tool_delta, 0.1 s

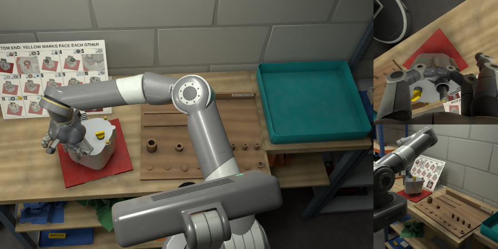R -324 1279 719, -1 100 0, -90 -1 45, 0, tips 0 -9 152, 30 99 174, 0 5 155, -30 99 174. Base. Camera 1441, 4 84 54, 100 -4 0

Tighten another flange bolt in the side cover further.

R499500506500500500500t500509497i500501499m500483491r500502499
